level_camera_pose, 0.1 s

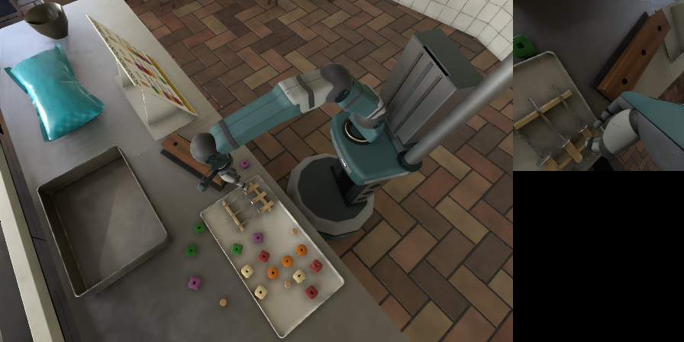R -55 755 321, 65 70 -30, -43 66 62, 11, tips 15 28 124, 15 64 125, 6 44 74. Camera 810, -1 90 44, 100 1 0
R486689330565570470457566562011t500500500i500500500m500500500

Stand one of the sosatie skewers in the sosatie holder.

R488693328565570471456566561011i500501500
